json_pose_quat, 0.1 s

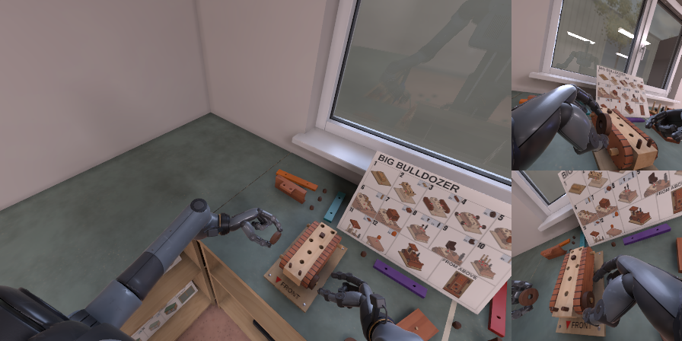R 442 -39 93, 18 85 -49, 84 -40 -37, 34, tips 17 12 123, 27 81 125, 6 44 75, -13 40 67. L 512 150 110, -3 -87 -49, -90 23 -37, 23, tips 16 -18 124, 26 -71 125, 6 -45 64, -14 -43 57. Base. Head 24 42. Camera 126 34 727, 68 30 -67, 41 -91 0
{"right": {"position": [0.442, -0.039, 0.093], "rotation": [0.394, -0.776, -0.382, -0.312], "gripper": 0.034, "thumb": [0.017, 0.012, 0.123], "index": [0.027, 0.081, 0.125], "middle": [0.006, 0.044, 0.075], "ring": [-0.013, 0.040, 0.067]}, "left": {"position": [0.512, 0.150, 0.110], "rotation": [0.280, 0.453, -0.734, 0.422], "gripper": 0.023, "thumb": [0.016, -0.018, 0.124], "index": [0.026, -0.071, 0.125], "middle": [0.006, -0.045, 0.064], "ring": [-0.014, -0.043, 0.057]}, "base": [0.000, 0.000, 0.000], "head": [0.418, 0.732]}

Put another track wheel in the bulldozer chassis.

{"right": {"position": [0.442, -0.039, 0.092], "thumb": [0.017, 0.011, 0.123], "index": [0.026, 0.081, 0.125], "ring": [-0.013, 0.040, 0.066]}, "left": {"position": [0.506, 0.147, 0.090], "rotation": [0.288, 0.457, -0.717, 0.440], "gripper": 0.008, "thumb": [0.017, -0.026, 0.123], "index": [0.025, -0.063, 0.123], "ring": [-0.013, -0.042, 0.057]}}
